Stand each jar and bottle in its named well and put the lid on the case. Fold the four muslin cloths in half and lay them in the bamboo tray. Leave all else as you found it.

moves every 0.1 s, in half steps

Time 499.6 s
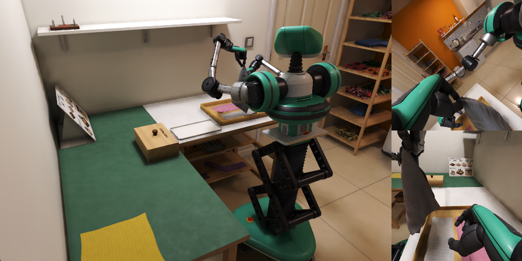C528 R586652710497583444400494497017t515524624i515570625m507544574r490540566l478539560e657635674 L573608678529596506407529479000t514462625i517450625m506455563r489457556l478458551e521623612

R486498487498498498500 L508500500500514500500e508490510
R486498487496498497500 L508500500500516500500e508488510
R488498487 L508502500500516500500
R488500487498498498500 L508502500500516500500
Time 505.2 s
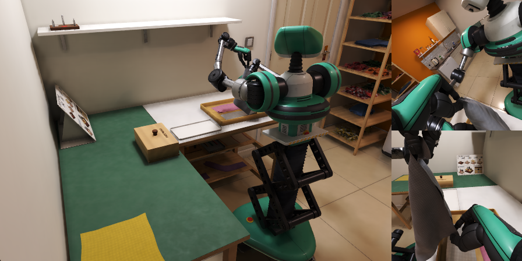C528 R580654688504579439400500492000t515535624i516556626m507544574r490540566l478539560e663643672 L580610677528596494406529520000t515463625i517450625m506455563r489457556l478458551e530614620

Rt500503500i501495500
Rt500503501i501495500
Rt500504500i501495499
Rt500505500i501495499
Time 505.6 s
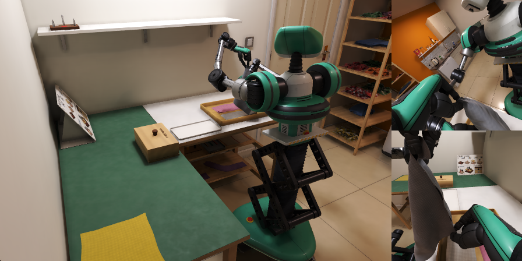C528 R580654688504579439400500492000t515538625i517552626m507544574r490540566l478539560e663643672 L580610677528596494406529520000t515463625i517450625m506455563r489457556l478458551e530614620

Rt500506500
Rt500507500
Rt500506498
Rt501513495i501488496m500500498r500500498l501500498
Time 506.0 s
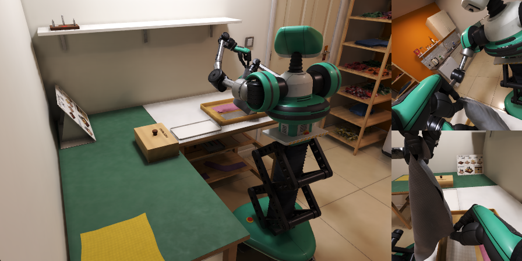C528 R580654688505579439400500492000t514538626i517551626m507544574r490540566l478539560e663643672 L580610677528596494406529520000t515463625i517450625m506455563r489457556l478458551e530614620

Rt502520492i502482492m500500497r500500497
Rt502522492i503481492m500500497r500500497l501500497
Rt502522492m500500497r500500497
Rm500500497r500500497l501500498
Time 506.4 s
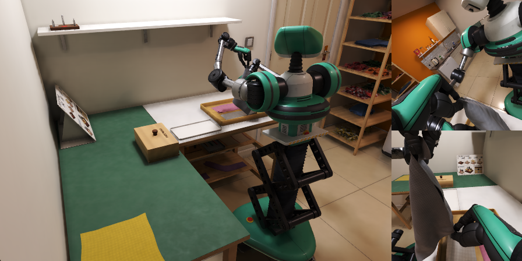C528 R580654688505579439400500492000t513540625i519548625m507544570r490540563l479540557e663643672 L580610677528596494406529520000t515463625i517450625m506455563r489457556l478458551e530614620

Rt504521492i502482492m500500497r500500497l500500498
Rm500500497r500500497l500500498
Rm500500497l500500498
Rm500500497r500501497l500501498
Rm500500497l500501498
Rm500501498l500501498
R502498500m500501498r499501499
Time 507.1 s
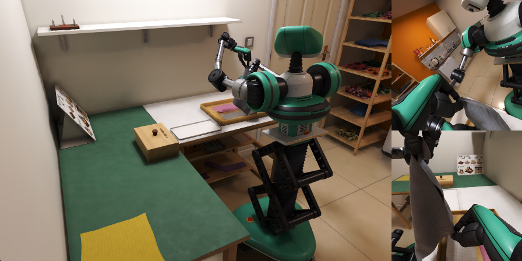C528 R580654688504579439400499492000t512540625i517549625m507544564r490541557l478541552e663643672 L580610677528596494406529520000t515463625i517450625m506455563r489457556l478458551e530614620

R504498503500502500500l500501499 L496500499500496500500
R505496505500504500500r500501499 L494500501502490500500
R506494509502508500500r500502499 L489500502502484500500
R507492514504510503500 L487498502500480500500
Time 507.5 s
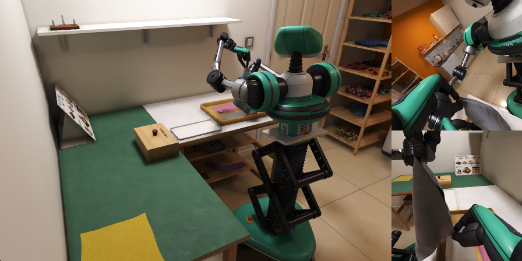C528 R581653689502579439400499496000t512540625i517549625m507545563r490543556l478542551e664643672 L578610678529596497405529512000t515463625i517450625m506455563r489457556l478458551e528616619

R509492516504512503500 L485498501500476500500
R511492517504512503500 L485500501500474500500
R511492515504512501500 L485500501500476500500
R511492517504512501500 L485500501500476500500
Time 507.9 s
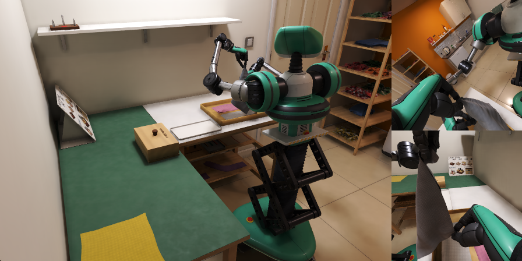C528 R583651693495581442400498505000t512540625i517549625m507545563r490543556l478542551e668644672 L575610678529596502404529495000t515463625i517450625m506455563r489457556l478458551e523618614

R509492516504512503500 L485500503500474500500
R509492516504512503500 L485500503500474500500
R509492516504512503500 L485500501500476500500
R509490516504512503500 L485500501500476500500
